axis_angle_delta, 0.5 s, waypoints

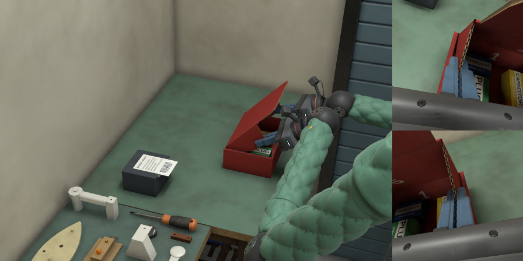R 672 -430 918, 93 20 -30, 19 -98 -4, 2. L 631 -228 918, 82 24 -52, 30 -95 5, 2. Camera -6 1067 1902, 47 -69 -55, -83 -56 0

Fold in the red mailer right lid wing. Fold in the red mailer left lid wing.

right position: -0.5 -0.6 -2.1; rotation: 0.03 -0.98 0.21 9.9; gripper: 0.0
left position: -3.0 0.0 -1.0; rotation: 0.45 -0.87 -0.19 10.4; gripper: 1.6
